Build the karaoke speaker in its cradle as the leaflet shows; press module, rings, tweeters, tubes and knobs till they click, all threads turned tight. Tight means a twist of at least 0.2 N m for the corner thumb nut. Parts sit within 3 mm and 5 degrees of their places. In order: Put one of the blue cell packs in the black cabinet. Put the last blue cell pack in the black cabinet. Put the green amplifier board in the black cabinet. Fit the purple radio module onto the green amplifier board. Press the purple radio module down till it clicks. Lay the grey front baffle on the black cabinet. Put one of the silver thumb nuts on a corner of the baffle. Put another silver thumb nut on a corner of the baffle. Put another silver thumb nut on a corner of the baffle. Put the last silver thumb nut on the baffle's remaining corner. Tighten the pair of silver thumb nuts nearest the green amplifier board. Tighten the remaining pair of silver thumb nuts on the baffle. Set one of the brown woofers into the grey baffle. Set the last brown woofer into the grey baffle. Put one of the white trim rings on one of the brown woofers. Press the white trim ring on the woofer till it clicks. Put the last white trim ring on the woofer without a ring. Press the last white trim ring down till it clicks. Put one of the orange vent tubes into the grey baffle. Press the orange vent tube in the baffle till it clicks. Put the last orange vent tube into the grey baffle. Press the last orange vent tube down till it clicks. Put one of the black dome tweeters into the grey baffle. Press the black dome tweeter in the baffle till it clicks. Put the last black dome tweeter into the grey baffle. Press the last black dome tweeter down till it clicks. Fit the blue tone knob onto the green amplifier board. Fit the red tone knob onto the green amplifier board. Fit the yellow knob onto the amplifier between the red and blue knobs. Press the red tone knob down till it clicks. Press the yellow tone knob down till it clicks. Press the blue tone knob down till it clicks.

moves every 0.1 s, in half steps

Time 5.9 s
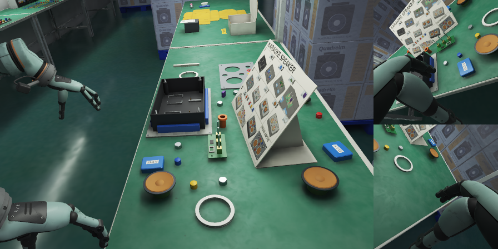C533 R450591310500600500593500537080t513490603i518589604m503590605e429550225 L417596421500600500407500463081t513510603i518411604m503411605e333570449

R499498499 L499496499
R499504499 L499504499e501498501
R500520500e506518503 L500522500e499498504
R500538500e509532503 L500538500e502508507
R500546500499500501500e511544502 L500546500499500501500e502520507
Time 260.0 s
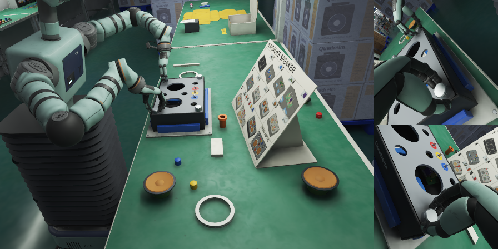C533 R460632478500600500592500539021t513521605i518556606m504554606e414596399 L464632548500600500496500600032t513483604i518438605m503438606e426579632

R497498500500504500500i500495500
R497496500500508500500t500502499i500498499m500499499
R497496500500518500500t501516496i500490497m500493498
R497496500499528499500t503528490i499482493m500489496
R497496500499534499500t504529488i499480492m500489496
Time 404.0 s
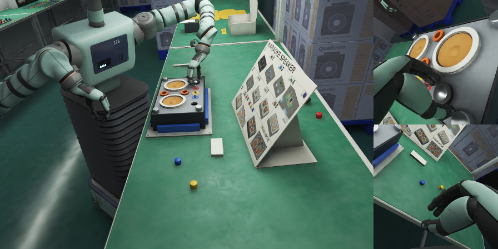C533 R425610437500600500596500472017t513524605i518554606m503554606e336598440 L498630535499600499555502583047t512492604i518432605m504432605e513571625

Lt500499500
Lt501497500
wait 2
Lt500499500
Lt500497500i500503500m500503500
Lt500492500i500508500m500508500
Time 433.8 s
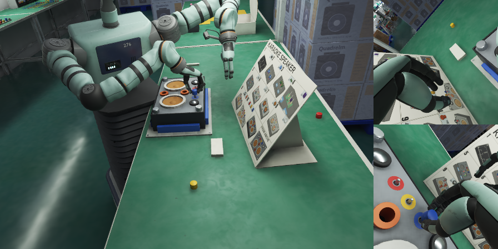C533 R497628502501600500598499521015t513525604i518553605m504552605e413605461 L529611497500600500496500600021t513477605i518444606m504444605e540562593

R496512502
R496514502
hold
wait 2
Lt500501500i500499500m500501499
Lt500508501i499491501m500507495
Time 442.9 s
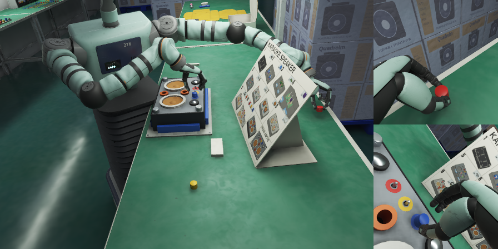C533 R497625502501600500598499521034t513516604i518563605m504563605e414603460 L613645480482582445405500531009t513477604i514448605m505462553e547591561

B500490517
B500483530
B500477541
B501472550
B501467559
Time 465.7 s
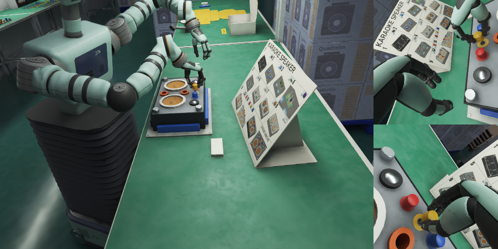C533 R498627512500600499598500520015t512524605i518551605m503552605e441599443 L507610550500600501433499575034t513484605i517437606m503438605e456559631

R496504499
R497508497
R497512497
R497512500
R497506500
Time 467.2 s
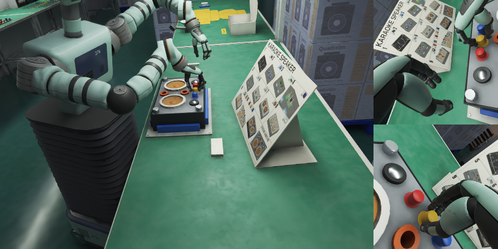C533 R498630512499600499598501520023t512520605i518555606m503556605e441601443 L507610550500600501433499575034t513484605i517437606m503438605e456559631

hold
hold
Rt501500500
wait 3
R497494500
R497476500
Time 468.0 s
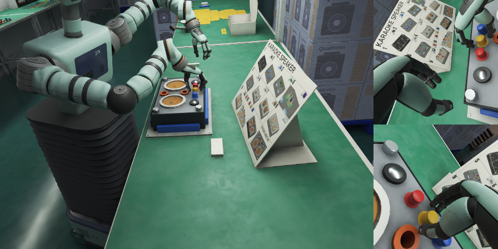C533 R498630512499600499598501520034t513516605i518563606m503563605e441601443 L507610550500600501433499575034t513484605i517437606m503438605e456559631

R497460497
R497468497
hold
hold
hold
Rt504501500i500503500m500501500
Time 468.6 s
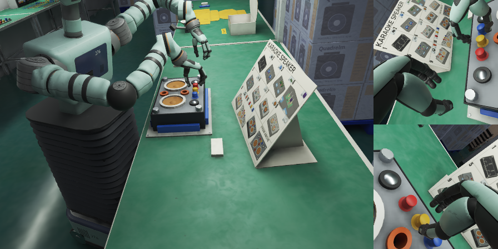C533 R498625512499600499598501520034t513516605i518563606m503563605e441597443 L507610550500600501433499575034t513484605i517437606m503438605e456559631

Rt525514498i501518499m500510502
Rt541531487i502538491m500526502
Rt539547473i504546482m500553489
Rt516553463i503535480m501552481
Rt493544468i502520485m501531484
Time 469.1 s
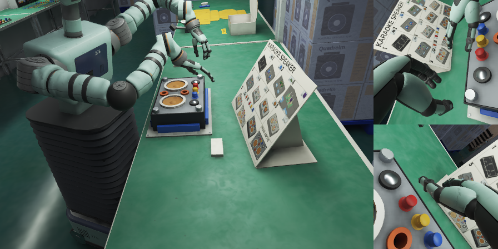C533 R498625512499600499598501520034t561570575i522614588m503619595e441597443 L507610550500600501433499575034t513484605i517437606m503438605e456559631

Rt489525481i501509492
Rt494508494i499500500m500501499
Rt498494505i494481515m499481511
Rt494482511i492454524m499442512
Rt484471510i493438518m501420483
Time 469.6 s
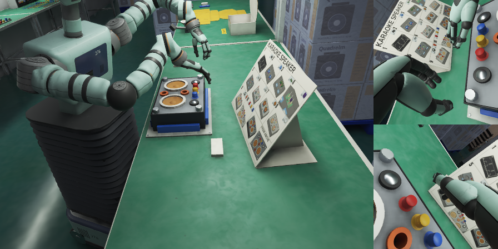C533 R498625512499600499598501520000t547574572i515588604m503582606e441597443 L507610550500600501433499575034t513484605i517437606m503438605e456559631

Rt474464501i498443506m502438461
Rt476470495m502473462
Rt484480496
Rt492492496m501499493
Rt497497498i500497499
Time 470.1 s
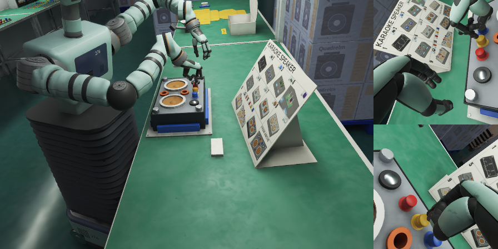C533 R498625512499600499598501520000t520539569i514543606m505537563e441597443 L507610550500600501433499575034t513484605i517437606m503438605e456559631

R497494509500498500500t499498498i500497499m500500499
R500492527500492500500t499499499
R500490538501490499500t498499499
R500490541501490499500
R498492531501490499500
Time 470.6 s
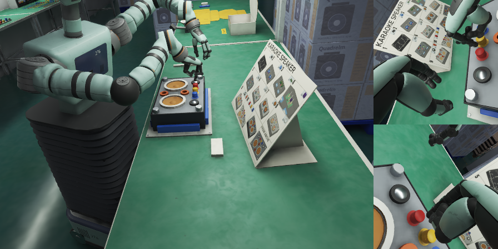C533 R499623521500600499596501528000t518538568i514541605m505537562e443596449 L507610550500600501433499575034t513484605i517437606m503438605e456559631

hold
hold
R497496497
hold
R497504500
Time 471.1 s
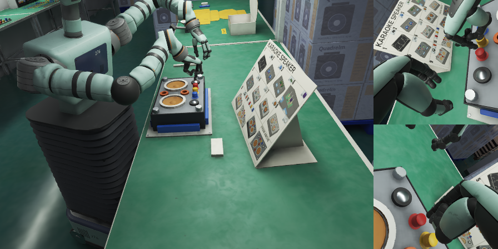C533 R499623521500600500596500529000t518537568i514541605m505537562e443596450 L507610550500600501433499575034t513484605i517437606m503438605e456559631

R497518497
R496524496501500501500
R497520497
R497514497i500499500
R497522497i500499500
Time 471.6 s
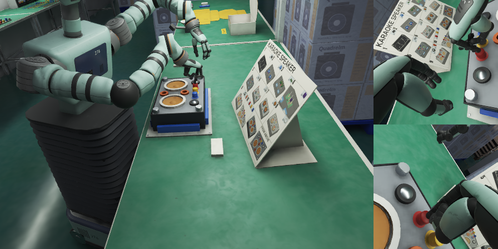C533 R499627521500600501596500529000t518537568i515539604m505537562e442599449 L507610550500600501433499575034t513484605i517437606m503438605e456559631

R497526497i500501500
R497524497
R497512497
R496492496i500502501
R495478485i499504502
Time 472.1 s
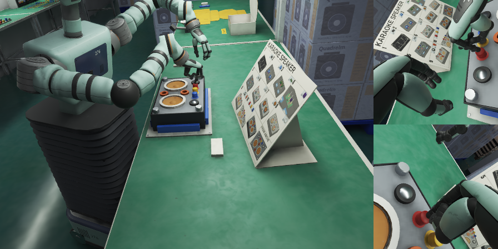C533 R499627521499600501596500529000t518537568i515541605m505537562e443599449 L507611550500600501433499575034t513484605i517437606m503438605e456560631

R493472463i500501500
R491484454
R491504456i500499500
R495516470
R498518487
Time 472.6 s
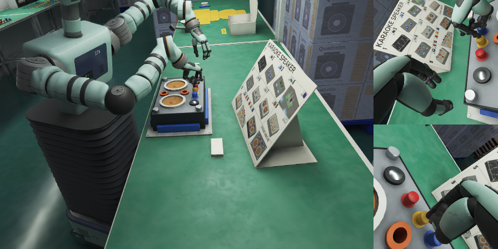C533 R498627511500600501596500529000t518537568i515540604m505537562e440600441 L507610550500600501433499575034t513484605i517437606m503438605e456559631

R499518499
R497522500
R497524497
Ri499504501
R497510497
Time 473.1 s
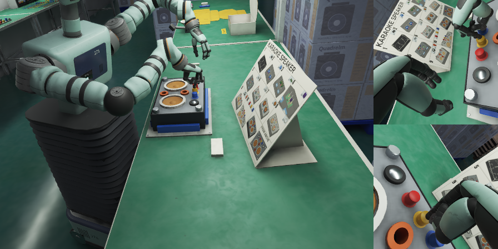C533 R498628511500600501596500529000t518537568i515538604m505537562e440601441 L507610550500600501433499575034t513484605i517437606m503438605e456559631

R497490497
R495476485i500503501
R493472463i500500501
R491486454i500498500
R493504458i500499500
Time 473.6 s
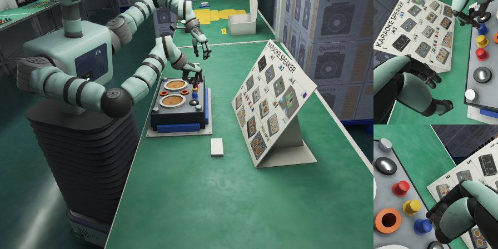C533 R497625504500600501596500529000t518537568i515540604m505537562e438599435 L507610550500600501433499575034t513484605i517437606m503438605e456559631

R496514472
R498520487
R497520497e496522504
R497522500
R496524499
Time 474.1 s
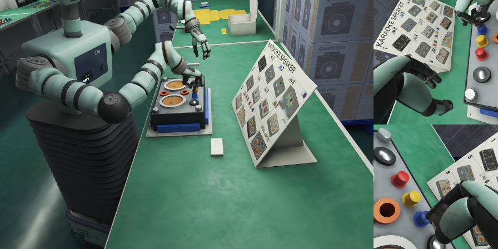C533 R497628501500600501596499529000t518537568i515538604m505537562e436603433 L507610550500600501433500575034t513484605i517437606m503438605e456559631

R497522497i499503501
R497514497 L500498497
R497496497
R497478497i499504501
R497462497
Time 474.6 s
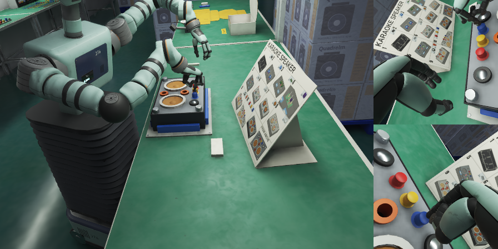C533 R498625501499600501596501529000t518537568i514540605m505537562e437602433 L507610550500600501433499575034t513484605i517437606m503438605e456560631

R494464500i500501500
R494480500
R497492500
Ri500501501
hold
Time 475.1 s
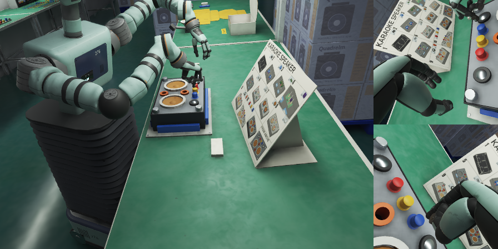C533 R497622501499600500596501529000t518537568i515539604m505537562e438599433 L507610550500600501433499575034t513484605i517437606m503438605e456559631

hold
hold
Rt500500506i499508502m500500503
Rt498493524i499524504m499504519
Rt496472536i501539502m498524537
Rt496457528i503539497m499544536
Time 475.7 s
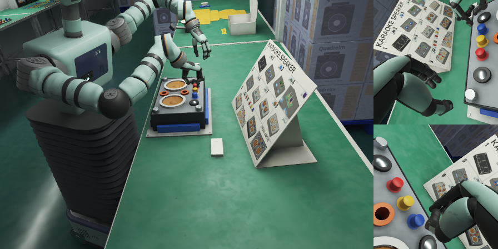C533 R497622501499600500596500529009t516530592i514563608m504541584e438599433 L507610550500600501433499575034t513484605i517437606m503438605e456559631

Rt497461512i504526496m499543521
Rt499476500m500531506
Rm500515501
Rt500496499m500507500
R496496496 L497496503
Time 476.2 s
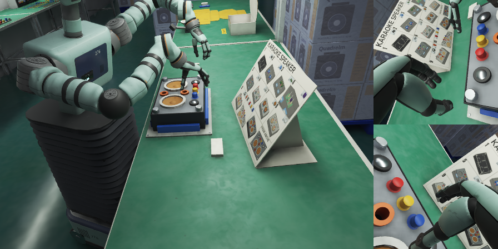C533 R497622501499600500596500529080t513491604i518589604m503589606e438599433 L507610550500600501433499575034t513484605i517437606m503438605e456559631

R481486482 L496490521
R462472467 L499484545
R443458450 L498476572
R428448433 L499470592
R421442426 L498466602
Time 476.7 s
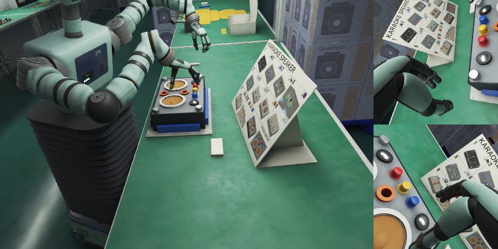C533 R488615492500600501596500529080t513490603i518589604m503590605e431594420 L507607563500600500433500574034t513484605i517437606m503438605e443560638

R420442425499500501500 L499466606e439512525
R421442426 L502468603e450516519
R427446432499500501500 L502470598
R442456445e446472455 L501476578
R458468460499500501500 L499482554
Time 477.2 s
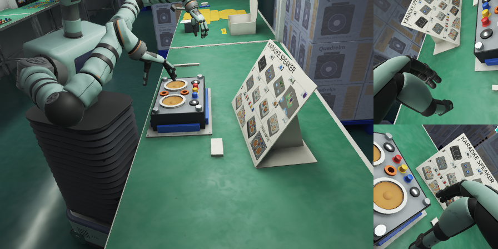C533 R467600472501600500596499529080t513490603i518589604m503590605e415584402 L508598592500600500434500575034t513484605i517437606m503438605e429563643

R477482478 L500490527
R491492492 L499494507
hold
hold
Lt500501500i500498500m500498500
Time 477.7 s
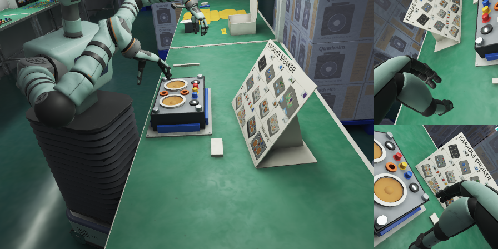C533 R465598469500600500596500529080t513490603i518589604m503590605e412582400 L508597596500600501433499575034t513484605i517437606m503438605e428563643

Lt500507500i500493500m500492500
Lt500512500i500488500m500487500
Lt500516500i500484500m500484500
Lt500518499i500483499m500483499
Lt500515498i500487498m501485499
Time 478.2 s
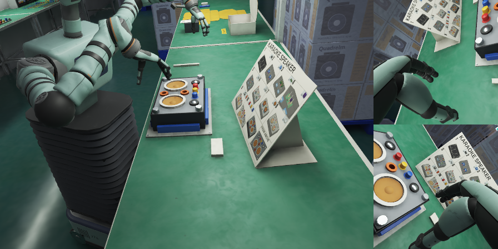C533 R464598469500600499596500529080t513490603i518589604m503590605e412582400 L508597596500600501433499575063t513498605i517422606m503422606e428563643

Li500492498
Lm500496500
Lt500502500
hold
hold
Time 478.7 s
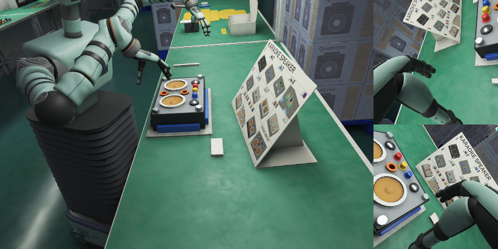C533 R464598469500600499596500529080t513490603i518589604m503590605e412582400 L508597596500600501433499575081t513511603i517411604m503411605e428563643

hold
hold
hold
hold
hold
